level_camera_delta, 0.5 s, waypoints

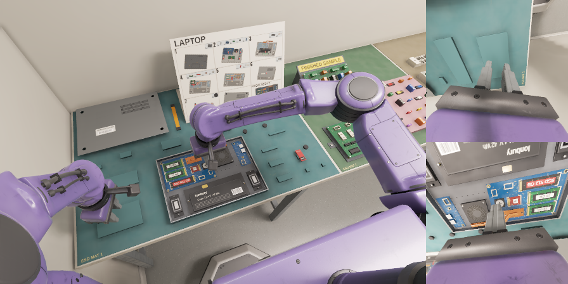R -2 655 353, 0 100 1, -94 0 -33, 0. L -259 639 175, -1 100 0, 0 0 -100, 25. Base. Camera 712, 2 84 54, 100 -2 0

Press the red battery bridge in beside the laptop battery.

R631495523500500500529 L538500640500602499500 B500500500
